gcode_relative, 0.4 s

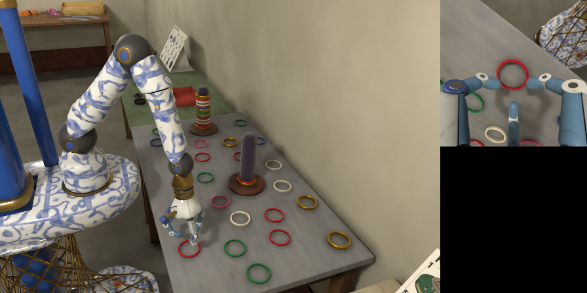R 336 -243 42, 1 -17 -98, -8 98 -17, 47, tips 0 -32 132, 27 16 133, -27 16 132. Base. Camera 168 -989 837, 29 80 -52, 95 -33 2

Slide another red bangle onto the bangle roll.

G91 G1 X-0.6 Y-0.4 Z-1.1 A0.0 B0.0 C0.0 S49.1
M100 (thumb) 0.0 -5.0 3.0
